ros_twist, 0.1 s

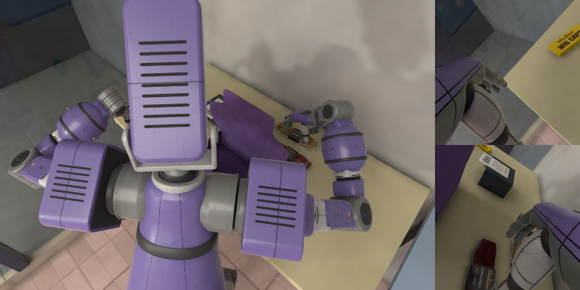R 497 -297 146, 0 0 -100, 75 66 0, 80, tips 15 -1 124, 21 94 125, 4 94 125, -12 95 122. L 470 341 151, 0 0 -100, -82 -57 0, 96, tips 15 12 123, 21 -106 124, 4 -106 125, -13 -107 122. Base. Camera -191 -127 893, 62 11 -77, 15 -99 -2

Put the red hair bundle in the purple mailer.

right_twist: {linear: {x: 0.005, y: 0.000, z: -0.024}, angular: {x: 0.00, y: 0.00, z: 0.63}}
right_gripper: {position: 0.080}
right_thumb: {thumb_x: 0.000, thumb_y: 0.000, thumb_z: 0.000}
right_index: {index_x: 0.000, index_y: 0.000, index_z: 0.000}
right_middle: {middle_x: 0.000, middle_y: 0.000, middle_z: 0.000}
right_ring: {ring_x: 0.000, ring_y: 0.000, ring_z: 0.000}
left_twist: {linear: {x: 0.000, y: 0.000, z: 0.000}, angular: {x: 0.00, y: 0.00, z: 0.00}}
left_gripper: {position: 0.096}
left_thumb: {thumb_x: 0.000, thumb_y: 0.000, thumb_z: 0.000}
left_index: {index_x: 0.000, index_y: 0.000, index_z: 0.000}
left_middle: {middle_x: 0.000, middle_y: 0.000, middle_z: 0.000}
left_ring: {ring_x: 0.000, ring_y: 0.000, ring_z: 0.000}
cmd_vel: {linear: {x: 0.000, y: 0.000}, angular: {z: 0.00}}
